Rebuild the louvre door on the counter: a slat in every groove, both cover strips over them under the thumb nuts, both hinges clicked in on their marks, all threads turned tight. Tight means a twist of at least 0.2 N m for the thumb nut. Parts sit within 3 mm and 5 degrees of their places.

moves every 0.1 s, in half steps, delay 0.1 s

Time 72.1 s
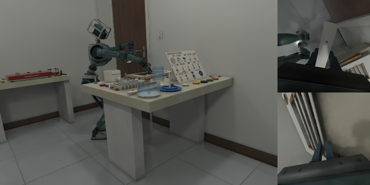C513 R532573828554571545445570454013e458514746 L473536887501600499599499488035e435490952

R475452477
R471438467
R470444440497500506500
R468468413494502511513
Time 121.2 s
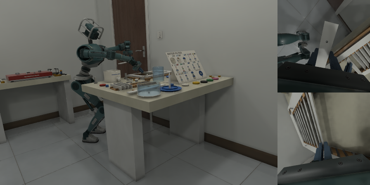C513 R505567807557571541446570454005e430510726 L464536847500600499595499470035e438491918

R504504501503496503500
R504504501503496503500
R504504501503496503500
hold
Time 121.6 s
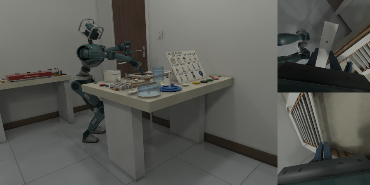C513 R506568807555571544446570454005e430511726 L464536847500600499595499470035e438491918

hold
R501500499
hold
hold
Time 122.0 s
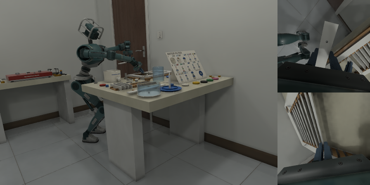C513 R506568807554571545446570454005e430511726 L464536847500600499595499470035e438491918

R507508504
R513516510
R517522514501500501500
R515520513501500501510
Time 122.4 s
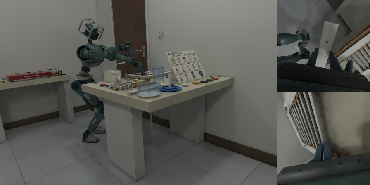C513 R508570809554571545446570454005e431512728 L464536847500600499595499470035e438491918

R510512507500500500508
hold
hold
R500500500
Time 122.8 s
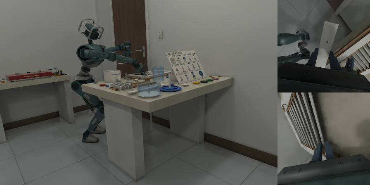C513 R510573810554571545445570454013e432514731 L464536847500600499595499470035e438491918

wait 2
R492490494
R485474487
R478450477
R471438467499500501500e485456456
R467446440496502504500e474452439
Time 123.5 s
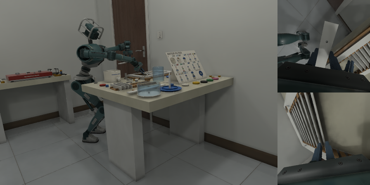C513 R507567807554571545445570454013e431511727 L464536847500600499595499470035e438491918

R464468412493502510513 Le500498500
R463490396490502515500
R466492394490502515500
R464504392490502515500
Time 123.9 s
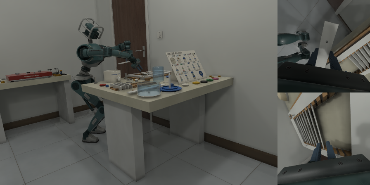C513 R500559791550576541441565452023e424502714 L464536847500600499595499470035e438491918

R467498389489502514500
R466498391489502514500
R466498394490502515500
R466500394491504514500
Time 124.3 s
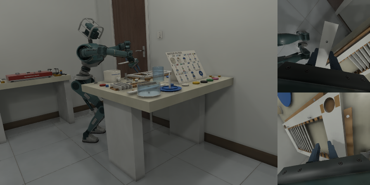C513 R493559769543584534434554448026e414499701 L464536847500600499595499470035e438491918

R466498391491504514500
R466498391489502514500
R466498394489502514500
R466498394490502515500
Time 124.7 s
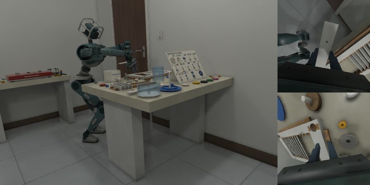C513 R484558743533591526427542446026e400498691 L464536847500600499595499470035e438491918

R466498391490504515500e458490477
R466498391489502514500e462486481
R464498392489502514500
R464498392489502514500
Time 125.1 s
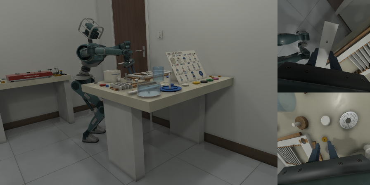C513 R478558723525595520423532445026e394497687 L464536847500600499595499470035e438491918

R464498392489504514500
R466496391489504514500
R466496391490502515500
R464498392491502514500
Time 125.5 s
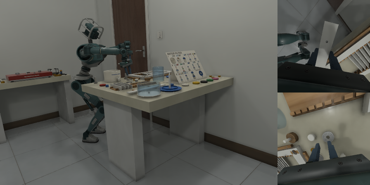C513 R470557701516598512419520445026e388497685 L464536847500600499595499470035e438491918

R464498392490502513500
R464498392489504514500
R467500395489504514500e503490503
R471512411490502513500e508498503
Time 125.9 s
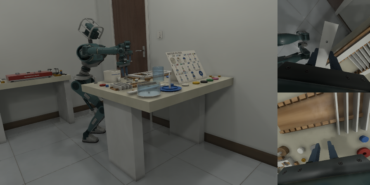C513 R463557678506600505417508445026e385497684 L464536847500600499595499470035e438491918

R477522430493502510500e507502504
R485530459e510508502
R496526482497500503500
R500518497
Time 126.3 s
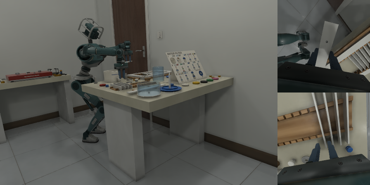C513 R458560663499600501416499446026e387497684 L464536847500600499595499470035e438491918

R500510500
hold
hold
R500500500
hold
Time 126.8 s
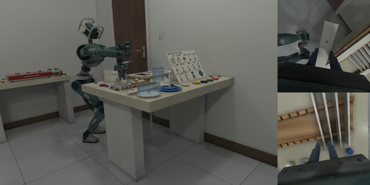C513 R458563663498600500416499446026e388498684 L464536847500600499595499470035e438491918

hold
R500510500499500499495
R500520500
R499528499
R500532500
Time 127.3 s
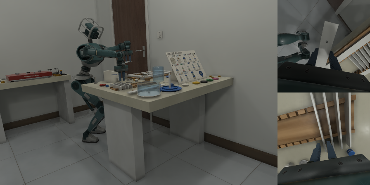C513 R458565662499600499416499446021e387499684 L464536847500600499595499470035e438491918

R500528500
R500518500
R500510500
hold
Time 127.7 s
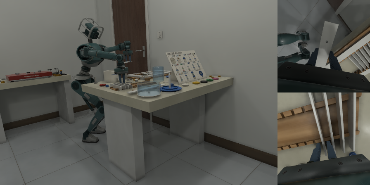C513 R458570662499600499416499446021e388501684 L464536847500600499595499470035e438491918

hold
R500500500500500500479
hold
hold
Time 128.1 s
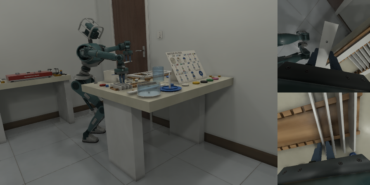C513 R458571662499600499416499446006e388501684 L464536847500600499595499470035e438491918

hold
hold
hold
R500484500 L500500500500504500500
R501466501 L500500500500510500500
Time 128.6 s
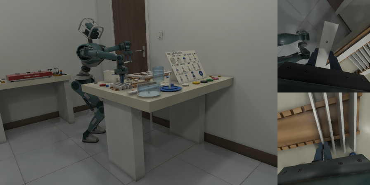C513 R458571662499600499416499446005e388501684 L464536847500600499595499469035e438491918

R504446513503500497500 L500500500500520500500
R510436530504500496500 L500500500500528500500
R518444561506500492500 L500498500500530500500
R524462591507498487500 L500498500499526501500
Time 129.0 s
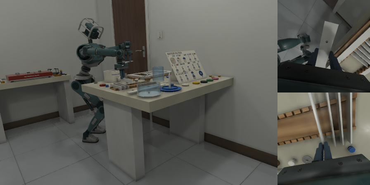C513 R459559667501600501416502446005e386498684 L464536847500600499589499455035e439491918

R530474608509498486500 L500500500499518501500
R533478611510498485500 L500500500500510500500
R533482611510498485500e499492501 L500500500500506500500
R531488609512498483500e506492503
